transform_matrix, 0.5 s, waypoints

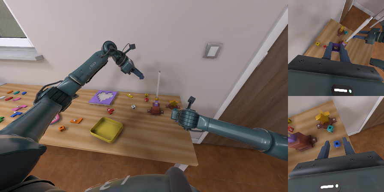R 531 -75 68, 72 -2 -69, -1 -100 2, 42. L 604 182 250, 33 -63 -70, -88 -47 0, 23. Base. Head 16 38. Camera 113 24 497, 76 22 -61, 28 -96 0
right matrix: 0.694 -0.010 0.720 0.531 0.005 -1.000 -0.018 -0.075 0.720 0.016 -0.694 0.068; gripper: 0.042
left matrix: 0.330 -0.884 0.333 0.604 -0.617 -0.468 -0.633 0.182 0.715 0.004 -0.699 0.250; gripper: 0.023
base: 0.000 0.000 0.000
head: 0.279 0.656

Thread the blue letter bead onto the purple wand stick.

right matrix: 0.692 -0.016 0.721 0.532 0.007 -1.000 -0.029 -0.078 0.721 0.025 -0.692 0.067
left matrix: 0.128 -0.984 0.124 0.590 -0.688 -0.178 -0.703 0.121 0.714 0.004 -0.700 0.327; gripper: 0.020
